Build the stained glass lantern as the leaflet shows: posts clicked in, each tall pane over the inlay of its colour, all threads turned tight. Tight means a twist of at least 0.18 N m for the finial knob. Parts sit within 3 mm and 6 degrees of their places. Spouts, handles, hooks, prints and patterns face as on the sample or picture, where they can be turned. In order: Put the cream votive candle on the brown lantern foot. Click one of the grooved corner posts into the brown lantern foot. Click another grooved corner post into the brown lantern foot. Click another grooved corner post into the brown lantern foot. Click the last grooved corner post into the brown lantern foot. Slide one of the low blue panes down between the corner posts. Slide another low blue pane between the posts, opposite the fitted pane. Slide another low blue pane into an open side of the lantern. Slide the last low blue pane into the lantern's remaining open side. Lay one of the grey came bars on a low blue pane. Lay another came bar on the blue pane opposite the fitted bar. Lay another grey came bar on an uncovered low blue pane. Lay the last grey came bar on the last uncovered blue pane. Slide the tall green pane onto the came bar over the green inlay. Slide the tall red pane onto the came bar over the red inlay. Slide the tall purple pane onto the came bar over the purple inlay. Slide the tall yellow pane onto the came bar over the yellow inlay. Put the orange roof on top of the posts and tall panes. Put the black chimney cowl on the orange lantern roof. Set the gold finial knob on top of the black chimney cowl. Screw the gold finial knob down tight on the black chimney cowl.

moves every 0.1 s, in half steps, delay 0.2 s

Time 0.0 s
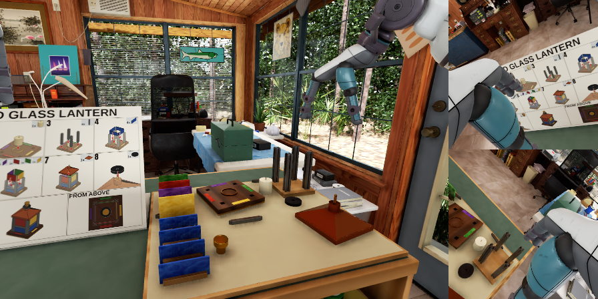C515 R566517400499600500443500582119t521486652i530630654m506630655e660510312 L412503340500600499557499418119t522514652i530370654m506370654e374491225

hold
B498497500
B493490500
B488482500
B485478500
B485480500
B490486500
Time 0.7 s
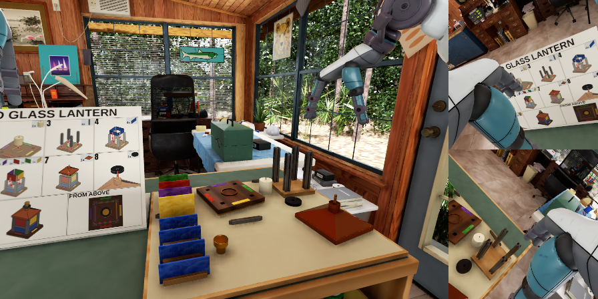C515 R572517400500600500443500582119t521486652i530630654m506630655e665510312 L417503340501600499557499418119t521514652i530370654m506370654e378491225

hold
hold
hold
hold
hold
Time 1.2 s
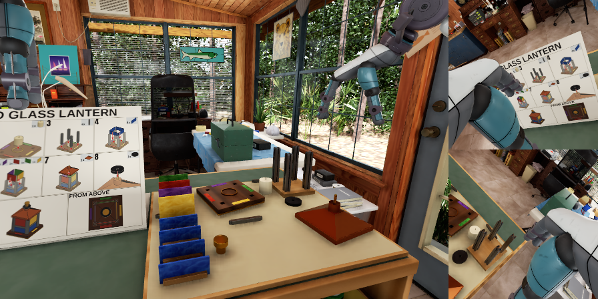C515 R578517400499600500443500582119t521486652i530630654m506630655e673510312 L424503340500600499557499418119t522514652i530370654m506370654e386491225

hold
hold
hold
hold
hold
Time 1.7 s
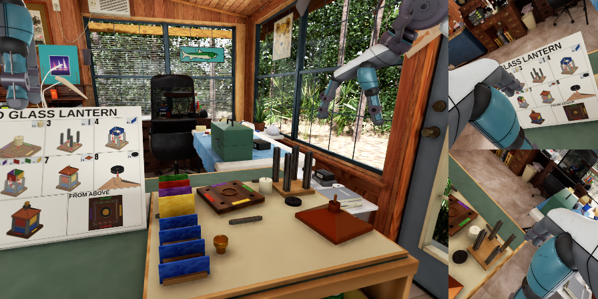C515 R578517400499600500443500582119t521486652i530630654m506630655e672510312 L424503340500600499557499418119t522514652i530370654m506370654e386491225

hold
Ri498500500m500485500
Ri495500500m500452488
Ri493500499m502431459
Ri494500499m503443442
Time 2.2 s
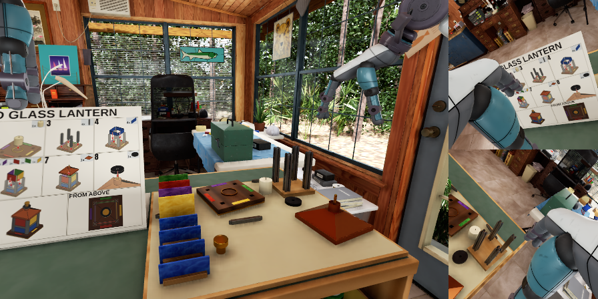C515 R578517400499600500443500582119t521486652i529630654m506622655e672510312 L424503340500600499557499418119t522514652i530370654m506370654e386491225

Rm503472452
hold
Rm500499493
hold
hold
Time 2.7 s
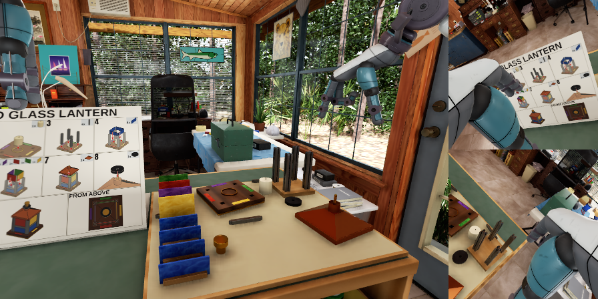C515 R578517400499600500443500582085t521486652i522629653m509555595e672510312 L424503340500600499557499418119t522514652i530370654m506370654e386491225

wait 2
R489500501t500503501i499489502 L494492488
R475502504t500507501i499486502 L483484473
R462500504t500510501i500485501 L472474456
R454500506t500511500i500488500 L465468442
R447502507501500502500t500510500i500489500 L462462436
R444502509t500510500i500489500 L461462434e485486440
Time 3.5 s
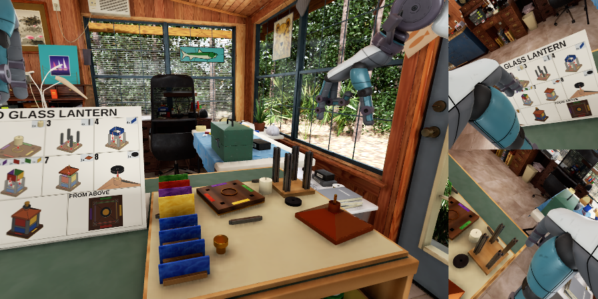C515 R574517401500600499443500582072t522493653i521616655m508555593e671502312 L421500334500600499557499418119t522514652i530370654m506370654e384491220

R442502510t500511500i500489500 L466466439
R440502511503500501500t500512500i500494500 L470472446
R439504509t500512500i500495500 L475490461
R440504511t500511500i500495500 L485504476
R440510511t500501500i500496500m500500499 L493508490
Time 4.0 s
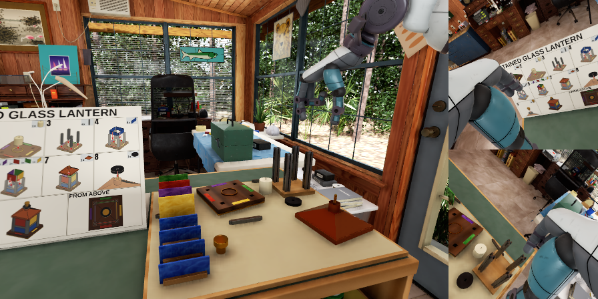C515 R558518403500600500443500582047t522509653i521599654m508555593e664483314 L411490318500600500557500418119t522514652i530370654m506370654e379489205

R442516510502500504500t500504500i501491500m500500497 L499504498
R447524510t500501500i500499500m500499500
R451530510t500504500m500500501
R456538507t500503500
R462546504
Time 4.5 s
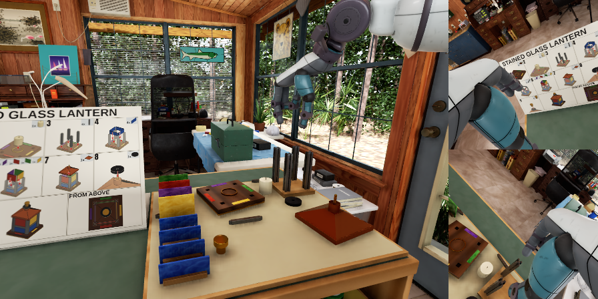C515 R544520406499600501443499582036t522518653i522592654m508555592e652471319 L409491314500600499557499418119t522514652i530370654m506370654e378491202

R469552505
R475554504
R481556503503500501500
R486558503
R489558501501500502500
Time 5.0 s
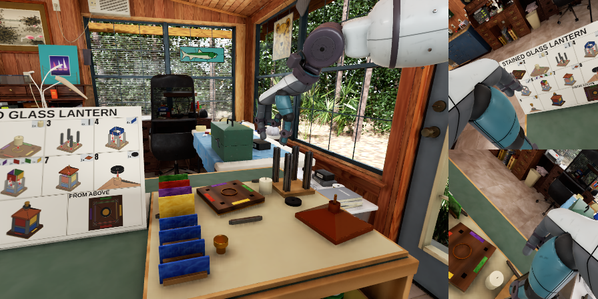C515 R533534408499600501443499582033t522521653i522595654m508555593e644468324 L409491314500600499557499418119t522514652i530370654m506370654e378490202

R491556500
R496548500
R498542501501500502500
R500532500
R500524500
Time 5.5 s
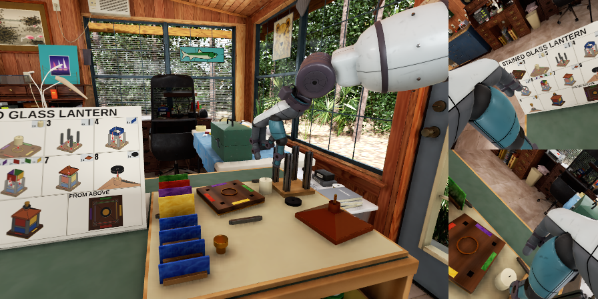C515 R530549408498600502443498582033t522521653i522595654m508555593e642471327 L409491314500600499557499418119t522514652i530370654m506370654e378490202

R500512500
hold
R500500500
hold
R500502500
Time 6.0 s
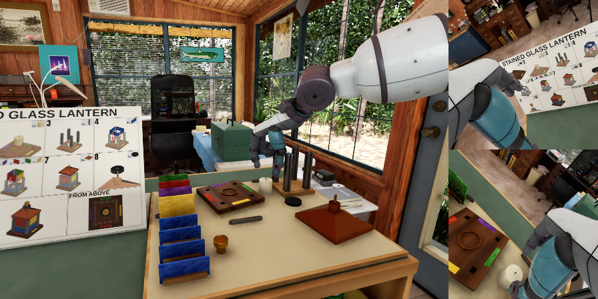C515 R530554408497600502443497582033t522521653i522595654m508555593e642472328 L409491314500600499557499418119t522514652i530370654m506370654e378491202

R501516502
R502532504t500501500i500499500
R502544504t500505500i500496500
R501548502
R500540500i500496500
R500526500t500504500i501496500
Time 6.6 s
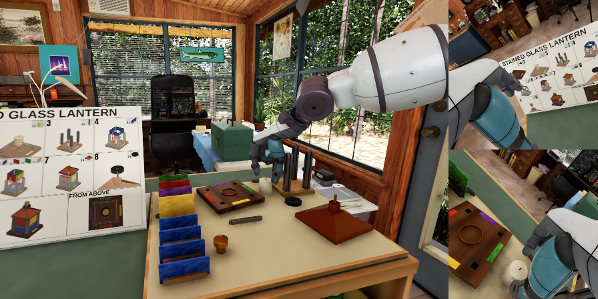C515 R530560409497600502443497582032t522522653i522594654m508555593e641474330 L409491314500600499557499418119t522514652i530370654m506370654e378491202

R500512500i501496500
Rt499504500i500496500
Rt500504500i500496500
Rt500504500i500496500
Rt500504500i500496500
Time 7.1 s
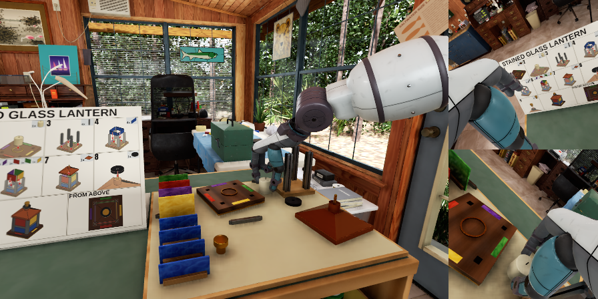C515 R530566409497600502443497582022t521529653i523587655m508555593e640475331 L409491314500600499557499418119t522514652i530370654m506370654e378490202

Rt500502499i500498499m500500499
Rt501507498i501493498m500500497
Rt501513497i502488497m500499496
Ri502488497m500500496
R500496500m500500496
R499482498i501488498m500500496
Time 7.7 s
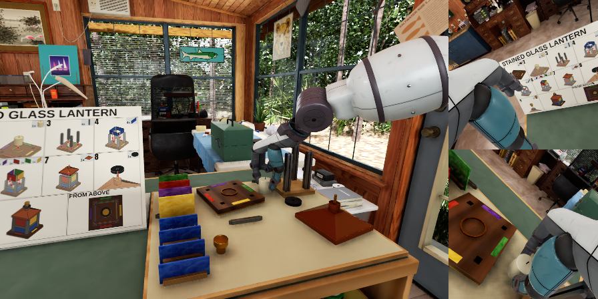C515 R530566409497600502443497582018t521531653i523585654m509554590e640475331 L409491314500600499557499418119t522514652i530370654m506370654e378491202

R494466497500496500500m500500496
R468458487500490500500m500500496
R443458478502484499500
R424470472502482499500t502513497m500500496
R418484468500480500500
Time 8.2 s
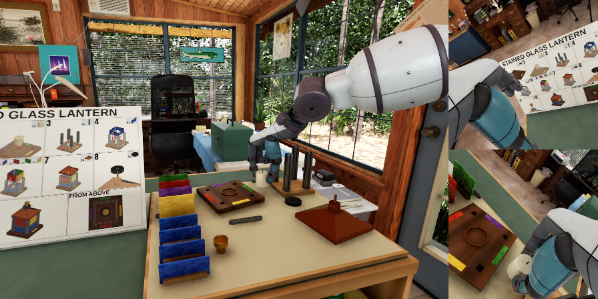C515 R527561408497600502440497580018t521531653i523584654m509555584e639473330 L409491314500600499557499418119t522514652i530370654m506370654e378491202

R421496469498482501500m500500497
R432500473498484501500i502488497m500501498
R452510482500488500500
R472516490501492502500
R488514495
